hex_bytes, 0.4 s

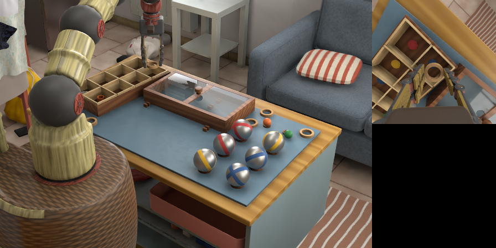R -135 942 1918, -1 100 -1, 100 1 6, 46. Base. Camera 1045, 0 54 84, 100 0 0

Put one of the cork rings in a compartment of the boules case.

8227DE86A800800800B0F800800800
